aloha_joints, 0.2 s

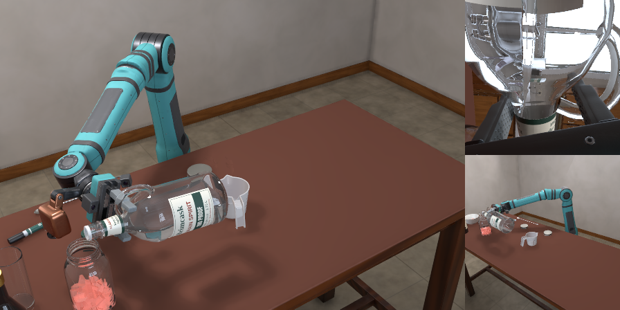R joints 91 6 98 96 56 -32, 237 -786 1122, 82 -57 -5, 21 21 96, 63. Camera 694 -1659 1892, -21 82 -53, 97 23 -2
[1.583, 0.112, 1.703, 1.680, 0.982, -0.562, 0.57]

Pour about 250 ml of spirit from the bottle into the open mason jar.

[1.584, 0.111, 1.699, 1.700, 0.984, -0.449, 0.48]
